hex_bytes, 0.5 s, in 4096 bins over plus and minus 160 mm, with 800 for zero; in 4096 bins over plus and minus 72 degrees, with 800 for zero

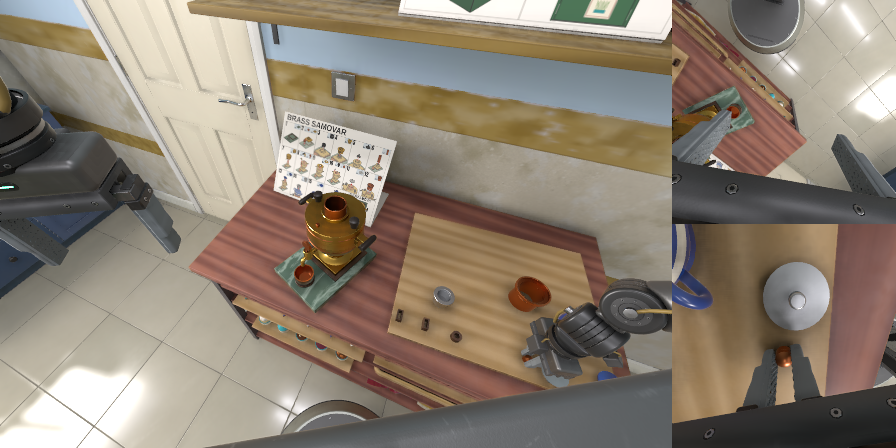R 473 709 167, 0 100 0, -16 0 -99, 16. L -242 236 167, 0 100 0, -99 0 -13, 110. Camera 1537, 0 77 64, 100 0 0

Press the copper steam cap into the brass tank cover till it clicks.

58669741C7F17FE7BAEDF800800800800800800000
